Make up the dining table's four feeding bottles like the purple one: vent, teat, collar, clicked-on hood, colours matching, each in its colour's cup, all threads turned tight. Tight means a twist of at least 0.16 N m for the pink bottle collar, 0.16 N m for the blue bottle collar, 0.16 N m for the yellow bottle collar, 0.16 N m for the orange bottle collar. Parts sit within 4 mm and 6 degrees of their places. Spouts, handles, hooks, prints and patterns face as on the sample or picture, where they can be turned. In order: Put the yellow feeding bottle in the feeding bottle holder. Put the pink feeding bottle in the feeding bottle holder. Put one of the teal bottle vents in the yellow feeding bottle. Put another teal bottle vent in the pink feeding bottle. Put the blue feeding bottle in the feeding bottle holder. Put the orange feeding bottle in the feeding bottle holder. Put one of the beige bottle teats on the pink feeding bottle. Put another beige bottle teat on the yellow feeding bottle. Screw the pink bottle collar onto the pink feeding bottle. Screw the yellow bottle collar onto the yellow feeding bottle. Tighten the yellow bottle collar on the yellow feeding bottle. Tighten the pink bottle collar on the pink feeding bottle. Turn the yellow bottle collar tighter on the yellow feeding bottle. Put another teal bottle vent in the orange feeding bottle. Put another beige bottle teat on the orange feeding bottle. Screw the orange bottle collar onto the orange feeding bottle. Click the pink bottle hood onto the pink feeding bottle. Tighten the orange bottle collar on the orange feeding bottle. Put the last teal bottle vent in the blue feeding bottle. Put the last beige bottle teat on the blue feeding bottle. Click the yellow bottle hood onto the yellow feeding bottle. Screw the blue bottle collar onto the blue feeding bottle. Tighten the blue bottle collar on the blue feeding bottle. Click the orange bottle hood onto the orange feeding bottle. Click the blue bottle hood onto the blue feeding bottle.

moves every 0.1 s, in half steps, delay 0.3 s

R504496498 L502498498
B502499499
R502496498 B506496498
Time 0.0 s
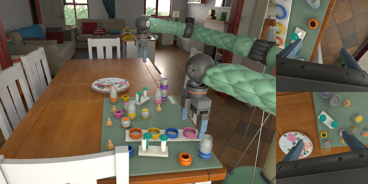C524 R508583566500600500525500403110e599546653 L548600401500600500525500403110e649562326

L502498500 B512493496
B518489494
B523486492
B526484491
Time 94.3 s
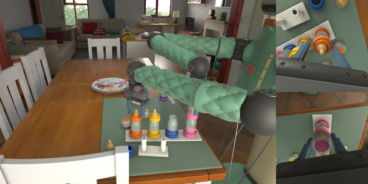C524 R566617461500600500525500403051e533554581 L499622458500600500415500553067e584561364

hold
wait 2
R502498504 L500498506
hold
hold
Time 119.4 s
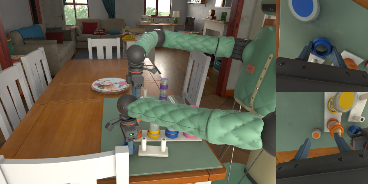C524 R499608473501600500525500403067e535551596 L491647429500600500471500596053e593570354

R486596512 L540424524500464498500
R488578508 L548426532500464498500
R494550506 L554432534500464500500
R498528504 L558432536500464500500
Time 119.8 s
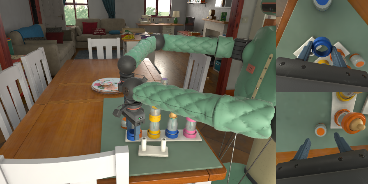C524 R488625480501600500525500403067e535560598 L497629432499600500444500583053e595561351

R500508502 L560434538500464498500
R502500502 L560436538500464498500
L564452542500464498500e500478502
L570468544500464500500e500484502
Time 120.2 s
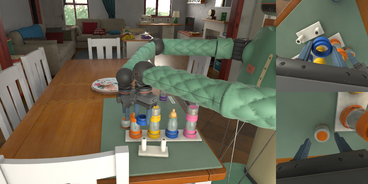C524 R486637481500600500525500403067e535566597 L508615439500600500423500564053e598555349

L574486546500464500500e498490504
L576496548500464498500
L576506548500464498500
L572514546500464500500
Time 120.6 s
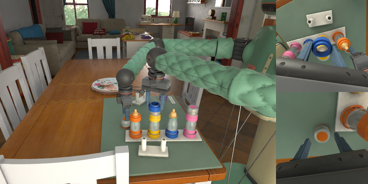C524 R486638481500600500525500403067e535566597 L520605446500600500410500544053e600549348

L558522536500462500500
L542522528502462500500
L524516516502464498500
L514508510500466500500
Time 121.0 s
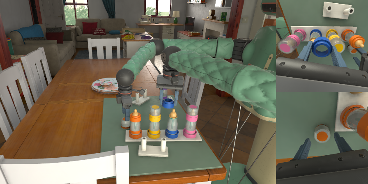C524 R486638481500600500525500403067e535566597 L537606456500600499401500515053e601548348

L508502506500480500500
hold
hold
hold
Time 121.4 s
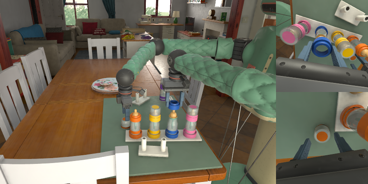C524 R486638481500600500525500403067e535566597 L543610460500600500400500491053e600549348

L502516502
L502536502
L502546500e492526504
L502544500e494522502
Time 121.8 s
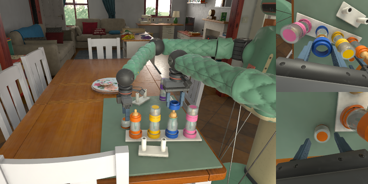C524 R486638481500600500525500403067e535566597 L544610460500600500401500485053e600549348

L502538502
L502530502
L502522502
L502516502
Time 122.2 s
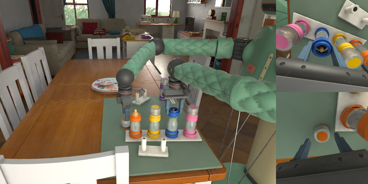C524 R486638481500600500525500403067e535566597 L544619460500600500401500485053e600553348

L502508502
L502504502500506500500
L502506502500544500500
L502506502500588500500e494508506
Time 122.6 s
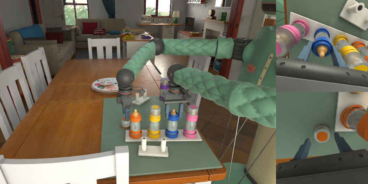C524 R486638481500600500525500403067e535566597 L544625460500600500401500485053e599556348

L502508502500608500500
L502508502500612500500
L502508502500612500500e492508508
L502508502500614500500
